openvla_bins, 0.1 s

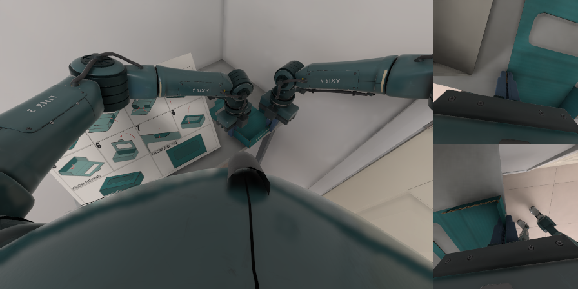R 191 -64 650, 0 55 83, 68 61 -40, 5. L 53 -44 648, -2 52 86, 73 -58 36, 1. Base. Head 7 57. Camera 1332, 0 -55 -84

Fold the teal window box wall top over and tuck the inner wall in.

129 130 130 128 128 128 11 128 128 128 128 128 128 0 128 128 128 128 128
